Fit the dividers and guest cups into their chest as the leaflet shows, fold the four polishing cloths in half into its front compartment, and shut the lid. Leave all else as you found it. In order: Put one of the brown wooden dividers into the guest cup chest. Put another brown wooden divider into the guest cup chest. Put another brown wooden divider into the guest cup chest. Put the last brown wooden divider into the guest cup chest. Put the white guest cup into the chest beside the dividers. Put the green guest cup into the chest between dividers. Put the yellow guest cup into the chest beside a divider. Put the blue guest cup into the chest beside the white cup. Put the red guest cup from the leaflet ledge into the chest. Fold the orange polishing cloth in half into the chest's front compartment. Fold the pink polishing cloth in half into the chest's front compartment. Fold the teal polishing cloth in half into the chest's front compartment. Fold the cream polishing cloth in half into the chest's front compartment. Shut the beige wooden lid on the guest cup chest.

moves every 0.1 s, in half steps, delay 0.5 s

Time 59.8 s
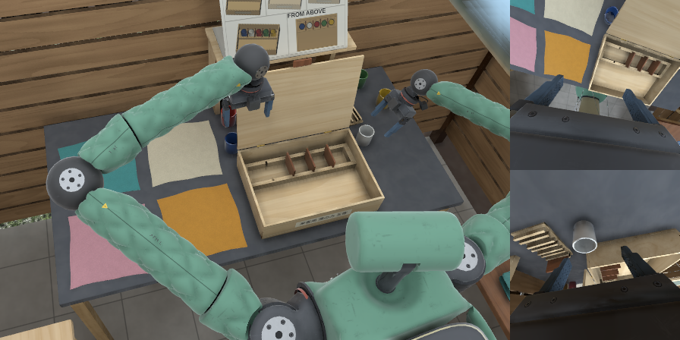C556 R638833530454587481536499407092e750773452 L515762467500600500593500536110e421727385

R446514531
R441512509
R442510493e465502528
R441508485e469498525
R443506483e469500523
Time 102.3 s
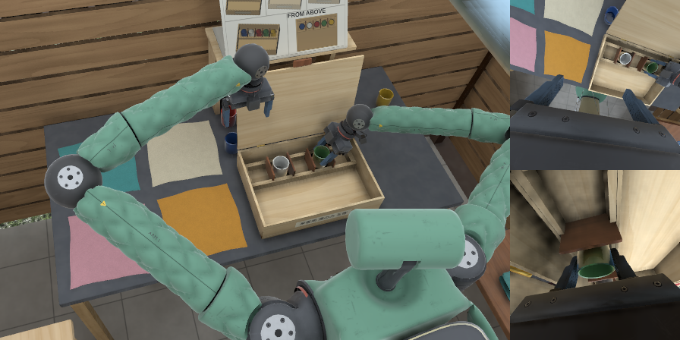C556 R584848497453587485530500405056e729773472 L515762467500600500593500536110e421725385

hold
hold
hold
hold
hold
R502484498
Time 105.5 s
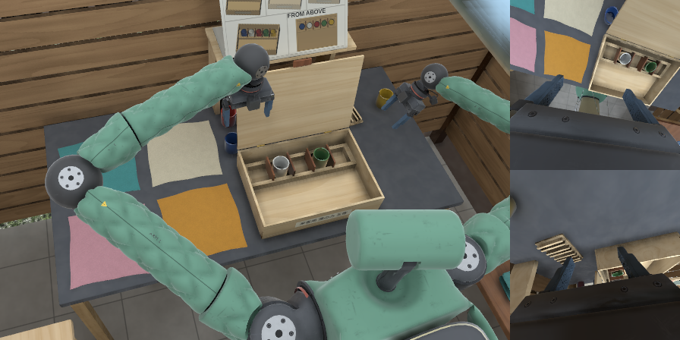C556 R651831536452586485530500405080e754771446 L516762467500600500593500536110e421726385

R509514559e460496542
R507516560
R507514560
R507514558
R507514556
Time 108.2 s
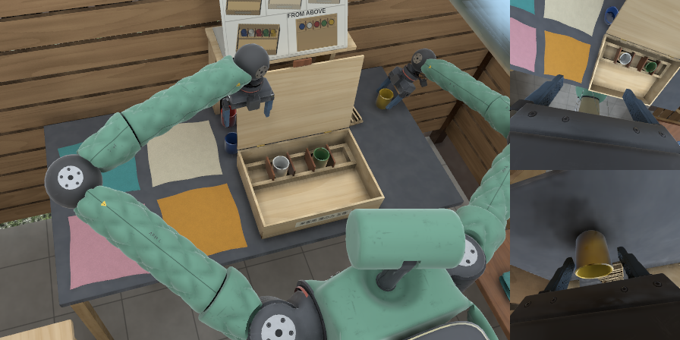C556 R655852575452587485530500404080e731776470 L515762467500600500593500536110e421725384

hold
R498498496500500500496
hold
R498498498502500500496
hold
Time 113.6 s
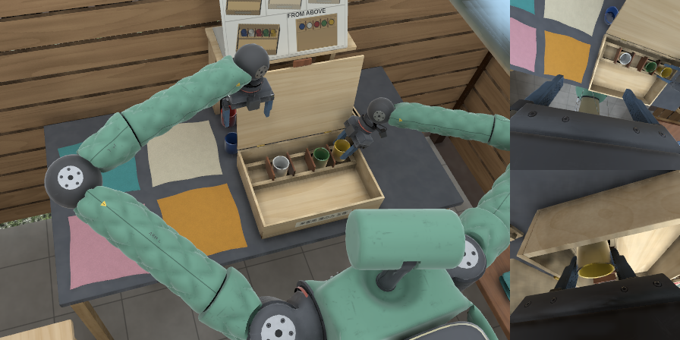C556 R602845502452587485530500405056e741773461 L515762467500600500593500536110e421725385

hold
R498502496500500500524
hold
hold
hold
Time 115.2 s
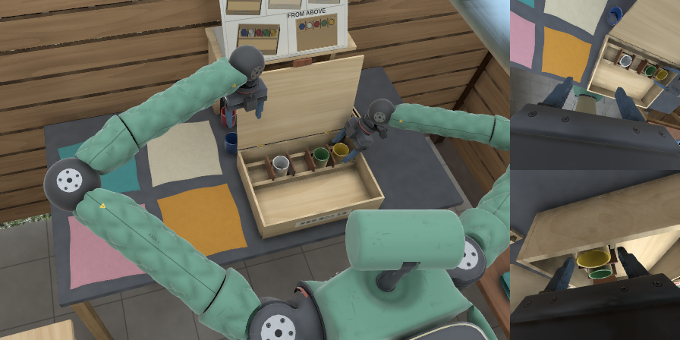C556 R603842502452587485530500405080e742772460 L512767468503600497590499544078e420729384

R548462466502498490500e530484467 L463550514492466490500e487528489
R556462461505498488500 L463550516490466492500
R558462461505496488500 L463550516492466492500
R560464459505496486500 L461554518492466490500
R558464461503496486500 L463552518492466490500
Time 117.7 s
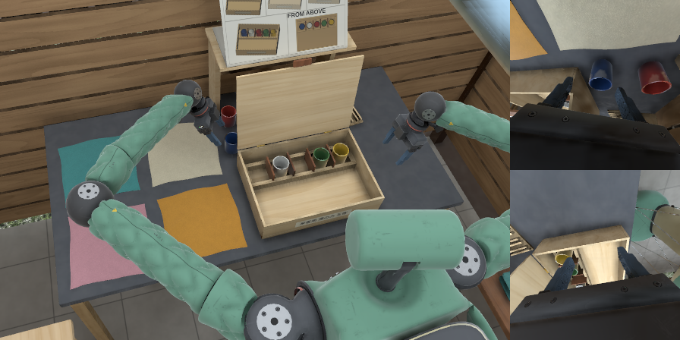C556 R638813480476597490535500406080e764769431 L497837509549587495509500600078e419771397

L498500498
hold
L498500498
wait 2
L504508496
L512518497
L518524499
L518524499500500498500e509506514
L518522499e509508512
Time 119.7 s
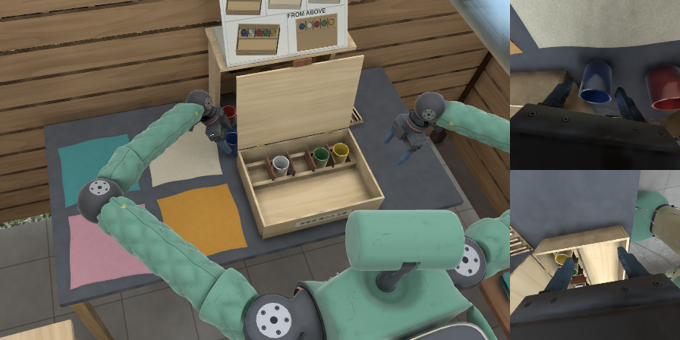C556 R638813480476597490535500406080e764769431 L506849511550587496508500600078e423777402

hold
L498500498500500500496
hold
L500502498500500500496
hold
L498500496500500500496
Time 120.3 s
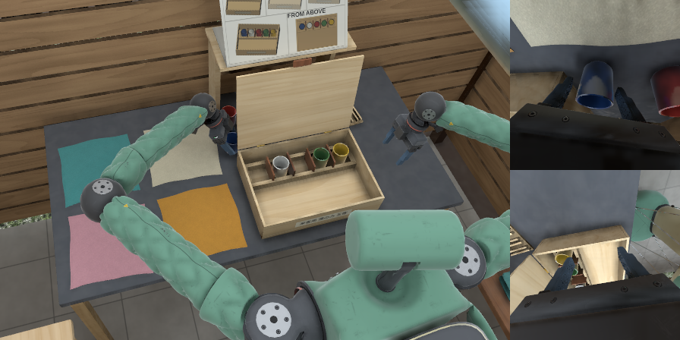C556 R638813480476597490535500406080e764769431 L508852511550587496508500600078e424778404

hold
L498500498502500500496
hold
L500502498500500500496
hold
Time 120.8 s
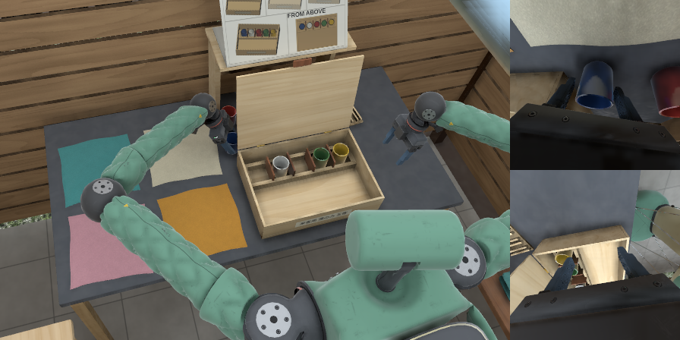C556 R638813480476597490535500406080e764769431 L508852511550587496508500600066e424778404

L500500498500500500496
hold
L500500498500500500496
hold
hold
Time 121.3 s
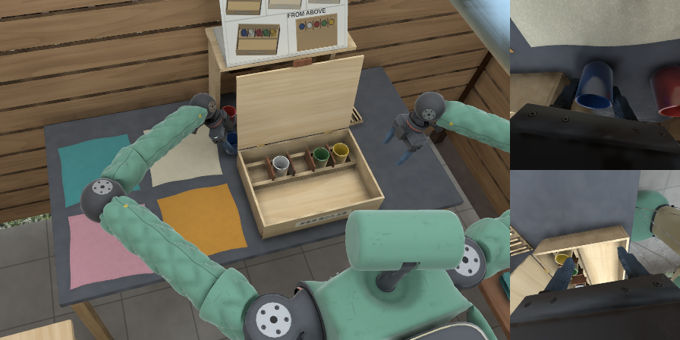C556 R638813480476597490535500406080e764769431 L508852511550587496508500600057e424778404

hold
L494484496
L490468496
L486458495
L482460491e494476494
L471456485
L459452478
L449450471
L448448467
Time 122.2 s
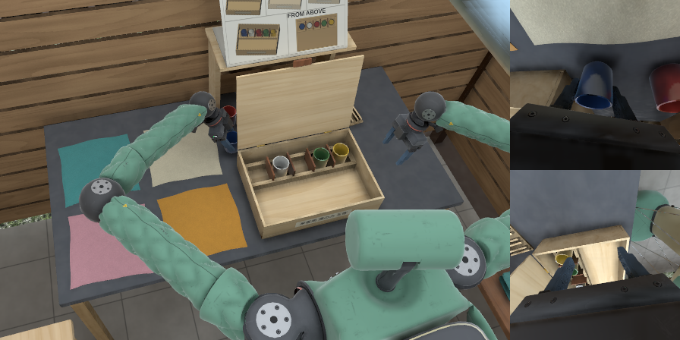C556 R638813480476597490535500406080e764769431 L507848511550587496508500600057e423776402

L454450456500494500500
L467454442500488500500
L490462425500480500500e462478426
L510474410500472500500e460476416
L525482403500468498500e464480416
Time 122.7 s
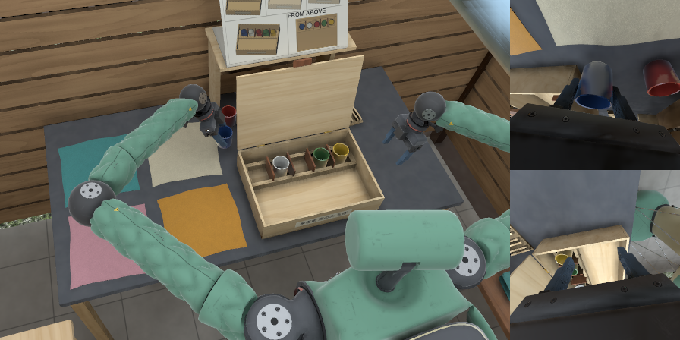C556 R638813480476597490535500406080e764769431 L498836506550587496508500600057e417769393

L531484403500468498500e470482420
L548488416498470500500
L565490439498476500500
L581494472500486500500
R500502500 L588498498e523486557
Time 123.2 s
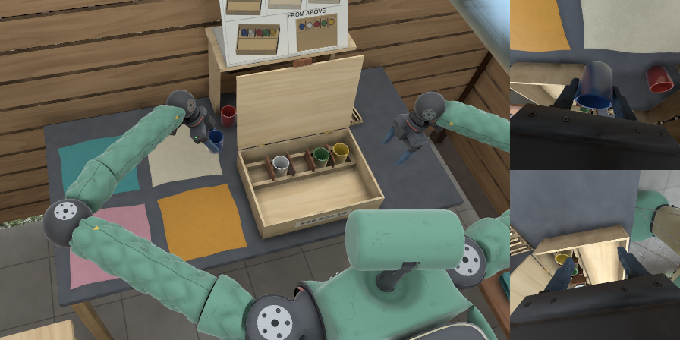C556 R638813480476597490535500406080e764768431 L494826488549587505491499600057e407763373

L589504514e531486574
L585508520500500498500e534488576
L577514524
L565518525
L545528518
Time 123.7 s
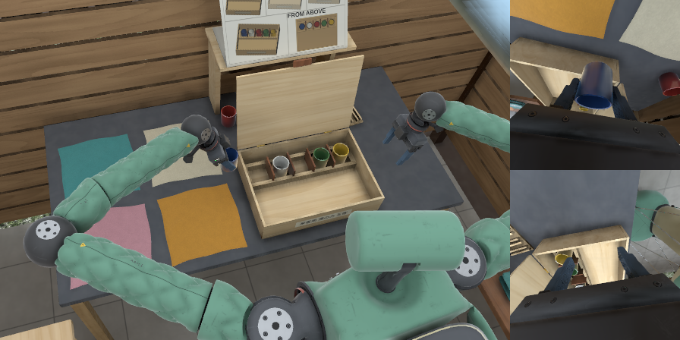C556 R638813480476597491535500406080e764769431 L510823473547587515470500596057e406759370

L529536511
L512540503
L504540498
L500538498
L498534498
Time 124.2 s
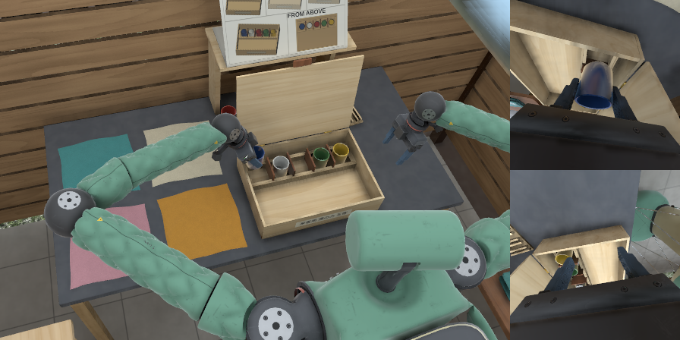C556 R638813480476597490535499406080e764769431 L530827479548587515470500595057e414759387

L498520498
hold
hold
L498510498e502498504
L498520498
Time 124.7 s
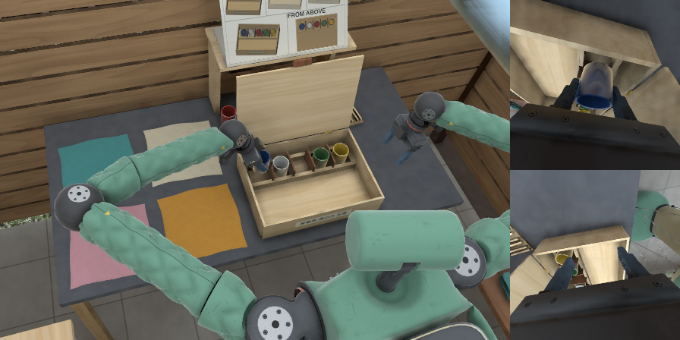C556 R638813480476597491535500406080e764769431 L533837481548587515470500596057e415764390

L498524498
L498524498
L498524498
L500524498
L500524498
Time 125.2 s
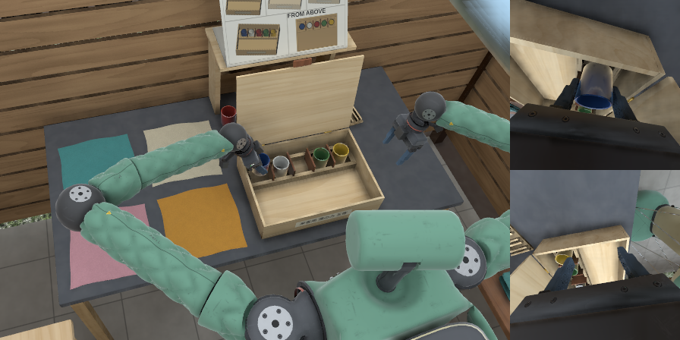C556 R638813480476597491535500406080e764768431 L533840481548587515470500596057e415764390

L498522498
L498524498
L500520498
L500512498
hold
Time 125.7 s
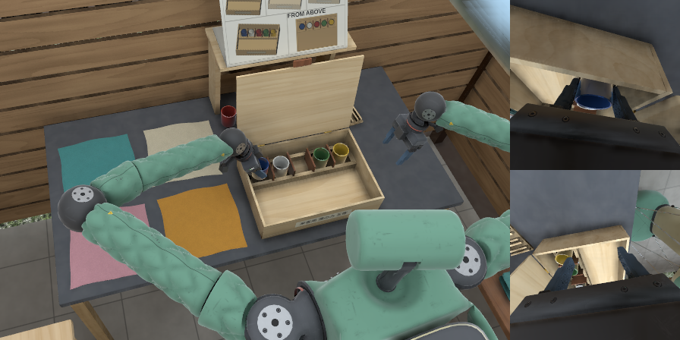C556 R638813480476597490535500406080e764768431 L533846481548587515470500595057e416767391

hold
L498502498500500500515
hold
hold
hold
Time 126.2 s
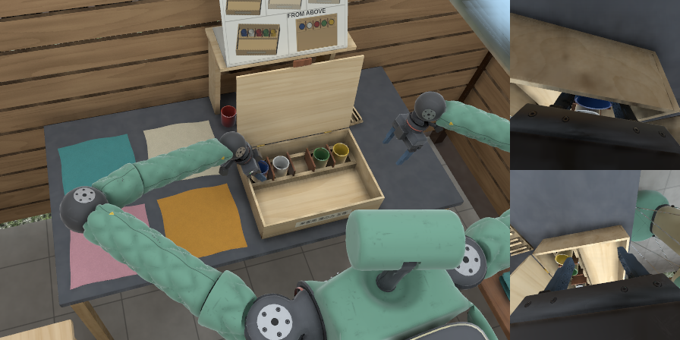C556 R638813480476597490535500406080e764768431 L533850481548586515470500595057e416770392

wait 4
L500502498
hold
hold
L498484496
L496468494e496480494
L496456494
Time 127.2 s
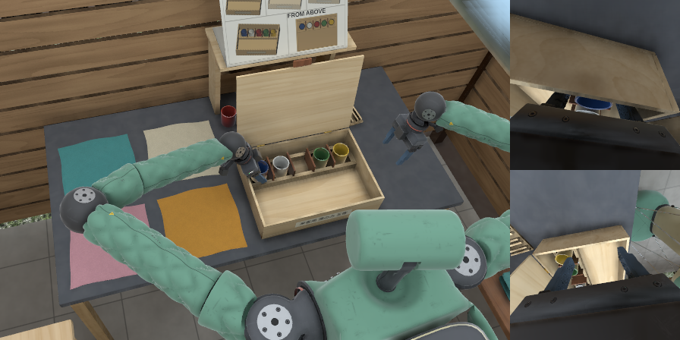C556 R638813480476597490535500406080e764768431 L533850481548587515470500595072e416770392

L494454494
L492456494
L486456493500498500500
L473464489500494500500
L453472484500490500500e478482455
L431478477502486500500
L417480476502482498500
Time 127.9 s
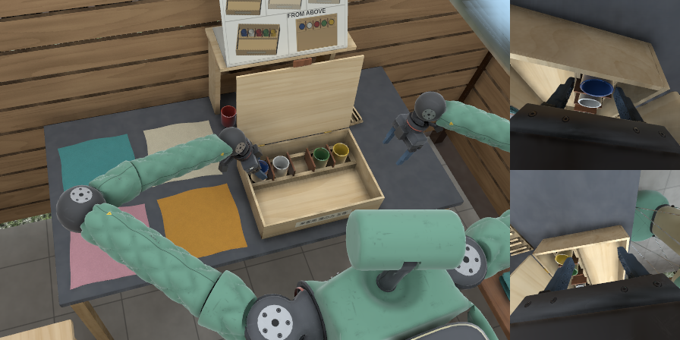C556 R638813480476597490535500406080e764768431 L532841480548587515470500595072e415764389

L405480479500476498500
L400484491500472498500e470496420
L409492526500470498500e484496455
L423502560502466498500e498500494
L442512583502466498500e511500529
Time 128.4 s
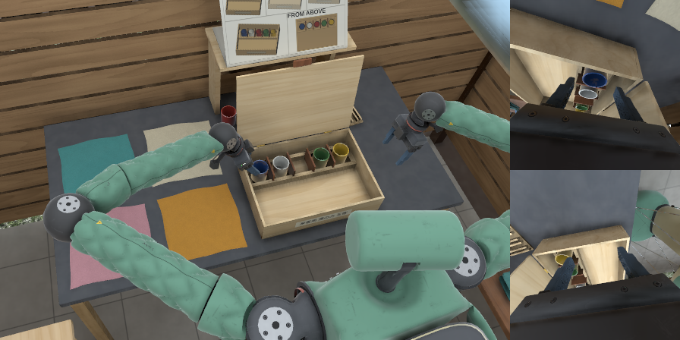C556 R638813480476597490535499406080e764769431 L520833476546586519462499593072e408761375

L453514596502466500500
L461516602502468500500
L461516602502468498500e523500559
L461516598502468498500
L465514598504468500500
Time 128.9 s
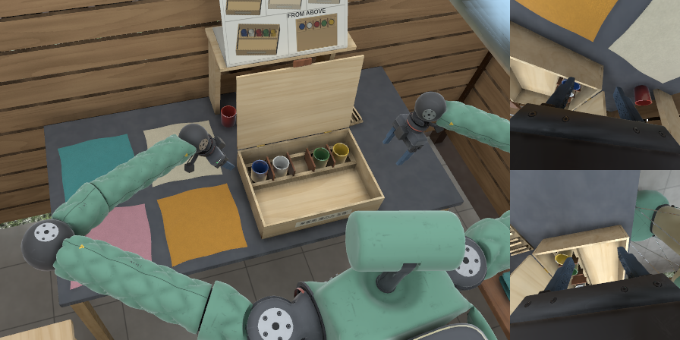C556 R638813480476597491535500406080e764769431 L498830483542585532439500579072e404761365

L480514585502470500500
L496514574502472500500
L515512557502476500500e533492560
L530514548502478500500
L538512542502478500500
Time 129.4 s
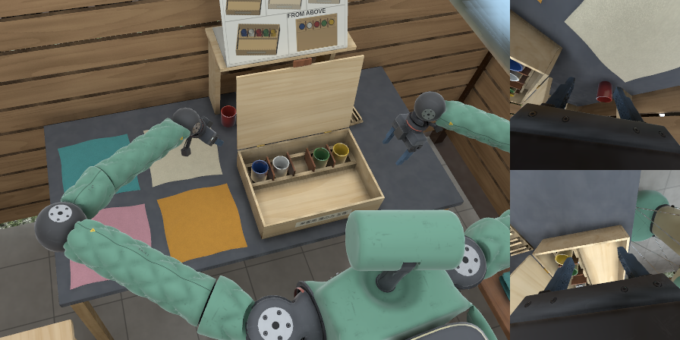C556 R638813480476597490535499406080e764769431 L487834509532585543419501559072e410761379

L540514538502480502500
L540512536502480502500
L538510534500482500500
L531510528500484500500e534498546
L521508521500488500500e526494533
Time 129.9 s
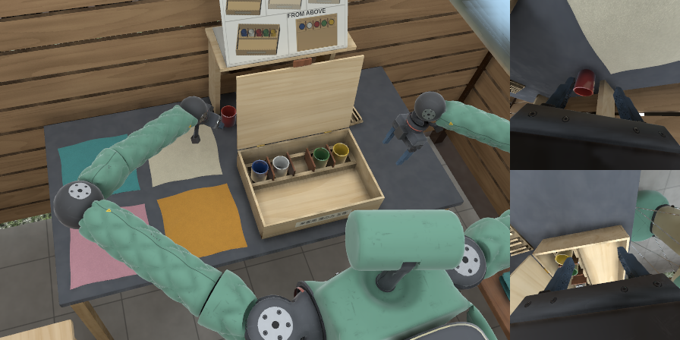C556 R638813480476597490535500406080e764769431 L490838526522584550408501539072e418760394

L513504511e515498519
L504500502502498500500
hold
hold
L502508502500500500500
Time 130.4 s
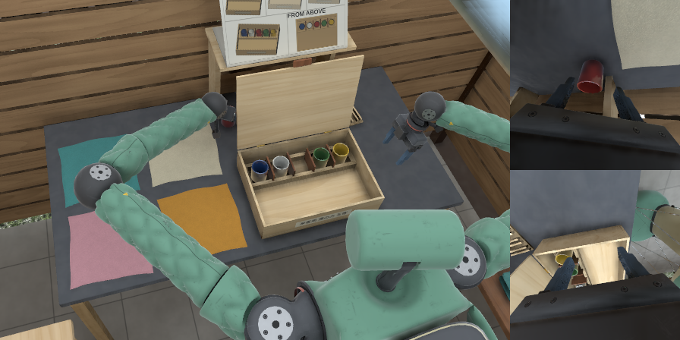C556 R638813480476597490535500406080e764769431 L499841535513584552403500524072e426759405

L504516508
L504520510
L501518512
L502518510
L504518510
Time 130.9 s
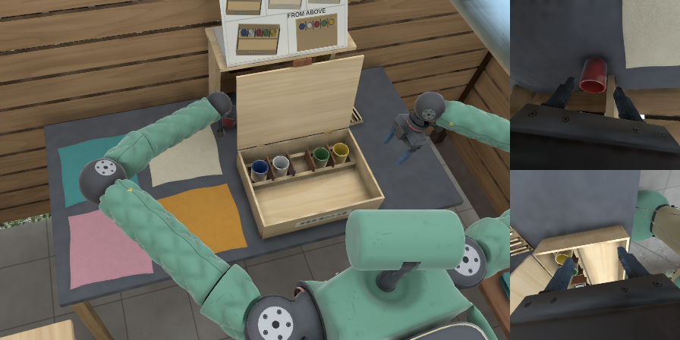C556 R638813480476597491535500406080e764769431 L500841536512584553402500522072e427759406

L504518510
L504518510
L504518510
L504518510
L503518512
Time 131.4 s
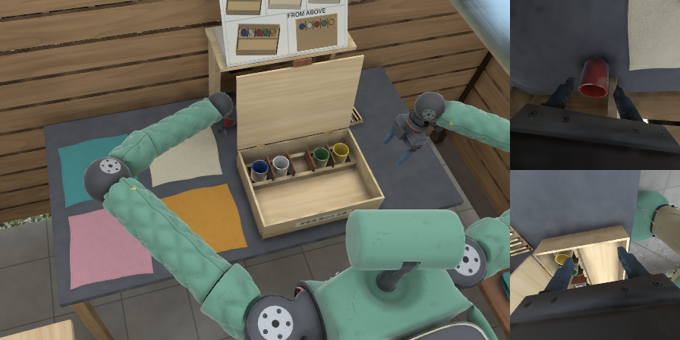C556 R638813480476597490535500406080e764769431 L501846540512584553402500522072e429762410

L502516510
L502508504
L500502500
hold
hold
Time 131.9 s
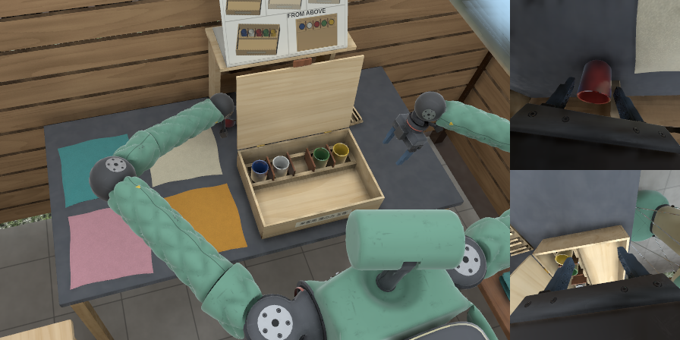C556 R638813480476597490535500406080e764769431 L502850543512584553402500522072e432765413

L500502498500500500496
hold
hold
L498500498500500500496
L498500498500500500496
L498500498500500500496
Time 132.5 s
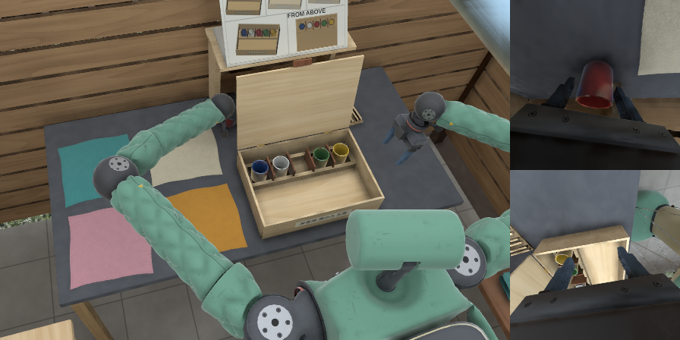C556 R638813480476597491535500406080e764769431 L503852544512584553402500522072e432766414

L498500498500500500496
L498500496500500500496
L500500496500500500496
L500500498500500500496
L500500498500500500496
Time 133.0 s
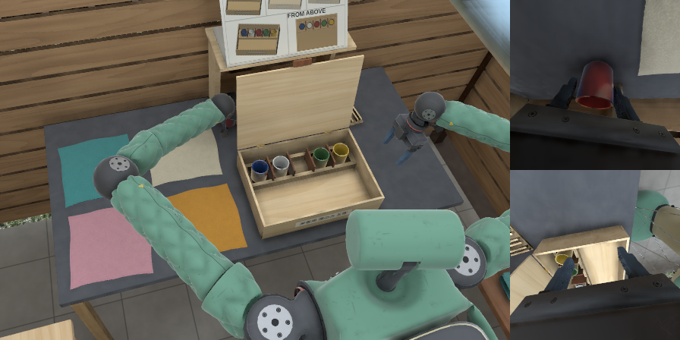C556 R638813480476597490535500406080e764769431 L503852544512584553402500522063e432766414

hold
L498500498502500500496
hold
hold
hold
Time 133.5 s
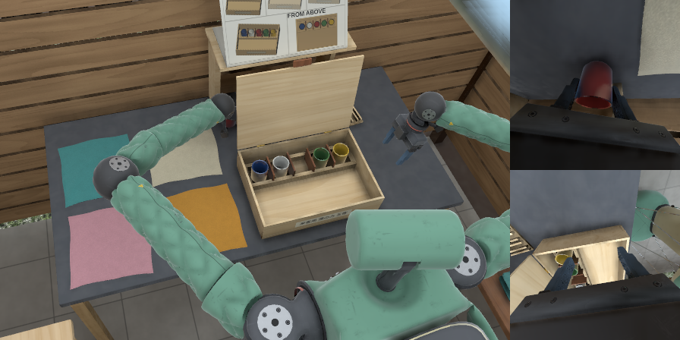C556 R638813480476597490535500406080e764769431 L503852544512584553402500522056e432766414

L500490492e504490504
L499480484
L499474482
L497478478
L491480478
L481480471
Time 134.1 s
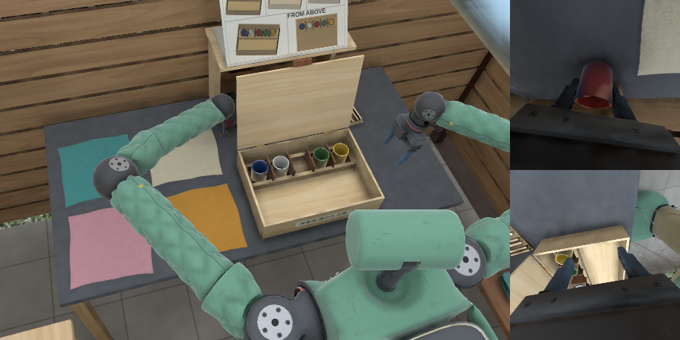C556 R638813480476597490535500406080e764769431 L503852544512584553402499522056e432765413

L472482463
L466480458
L464480454e472486461
L466480452500504498500e472486459
L470478449498510498500
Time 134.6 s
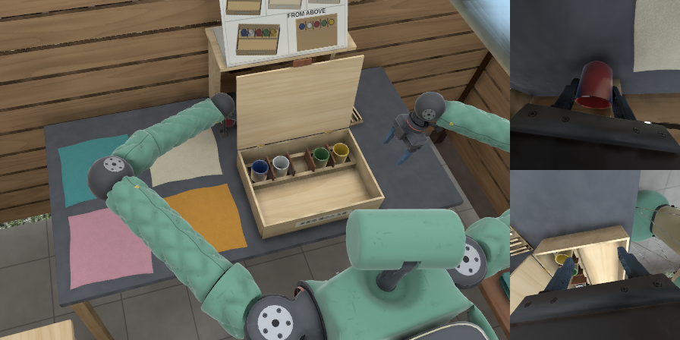C556 R638813480476597490535500406080e764768431 L501846540511584553402499522056e428762409

L471472445498516500500
L475468435500524500500
L478466427500530500500
L480462421500534500500
L486460417500538500500e465496428
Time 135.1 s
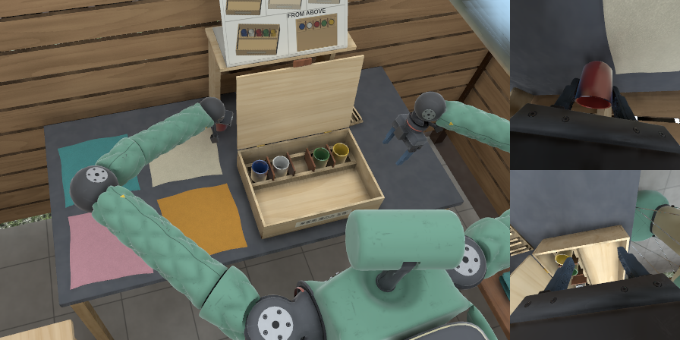C556 R638813480476597490535499406080e764769431 L493841529513584553403500524056e420758397

L498464412500538498500e469498430
L510472410500538498500
L525480407500538500500
L535484406498538500500
L541486406498540500500e486508459
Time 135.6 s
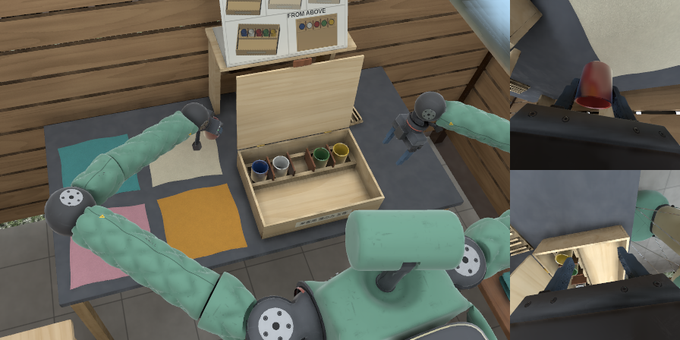C556 R638813480476597490535500406080e764769431 L487832511525584548411499547056e409757377

L545486406500540500500e488502461
L562486417500536498500
L579490432500532498500
L596494467498522500500
L600500499e526486577
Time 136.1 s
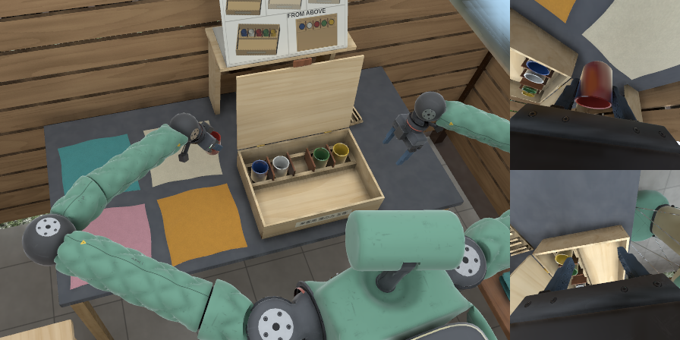C556 R638813480476597490535500406080e764769431 L493826488540584537432500573056e403758362

L607502517e536480594
L603502523e542478594
L601502525e545482594
L599500527e548486592
L589502526e546492584
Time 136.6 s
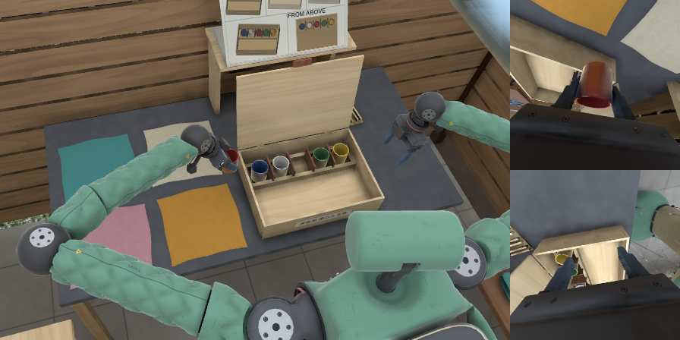C556 R638813480476597491535500406080e764769431 L512823472548584525454500589056e405757367

L583504526e548494580
L575506528e547494572
L575506530e554494575
L575506532e553496571
L573506530502502500500e553500567
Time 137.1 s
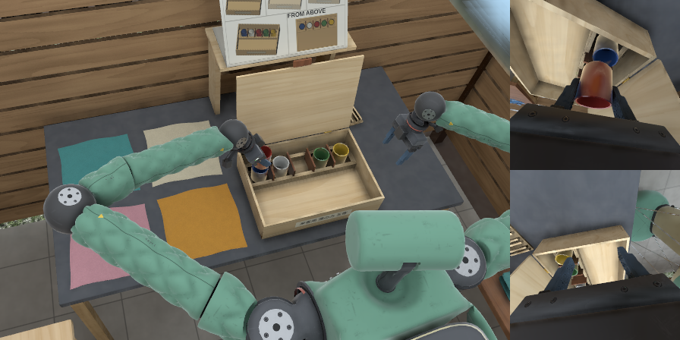C556 R638813480476597490535499406080e764769431 L538823479548584525454500589056e417753390

L567508529e553502563
L559512525e547504554
L537522516e534508538
L522534507
L506540500
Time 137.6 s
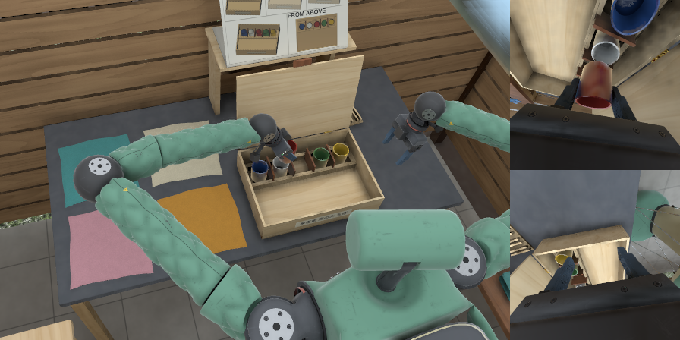C556 R638813480476597490535499406080e764769431 L558825487548584525454500589056e430751408

L500540498
L498536498
L500534498
L500520498
L498508498
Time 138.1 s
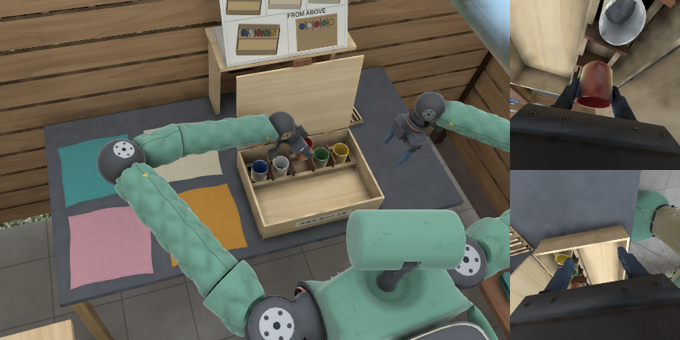C556 R638813480476597490535499406080e764769431 L569831492548584525454500589056e438754417

L498500496
hold
hold
hold
L498510498
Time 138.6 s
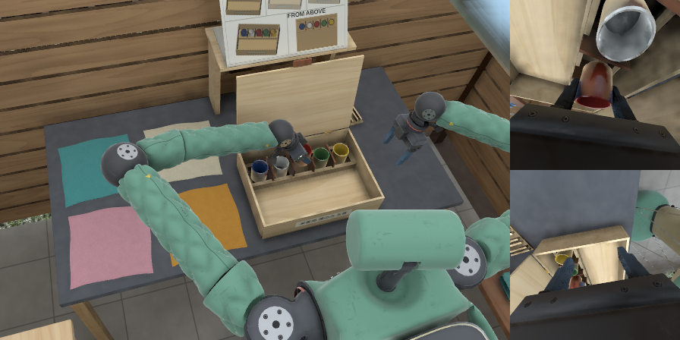C556 R638813480476597490535500406080e764769431 L569838493548584525454500589056e438758418

L498518498
L498524498
L498524498e506508506
L498524498
L498522498
L498524496
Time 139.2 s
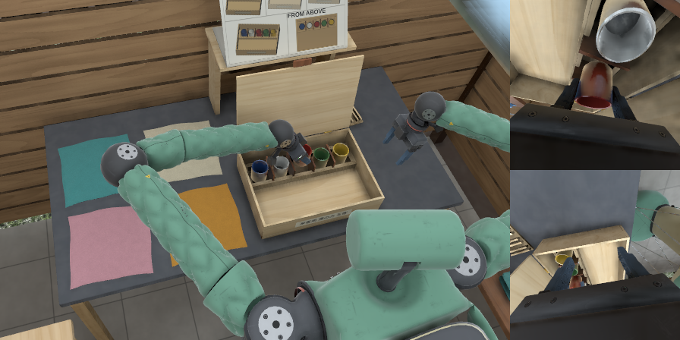C556 R638813480476597490535500406080e764769431 L569840493548584525454500589056e438759419

L498524498
L498522498
L498520498
L498514498
hold
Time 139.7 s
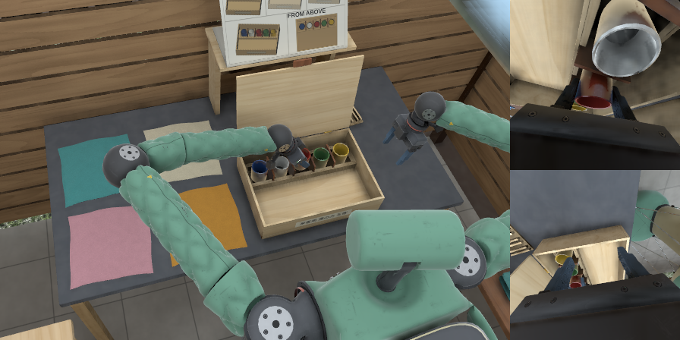C556 R638813480476597490535500406080e764769431 L569846493548584525454500589056e438762419

hold
L500502498500500500516
hold
hold
hold
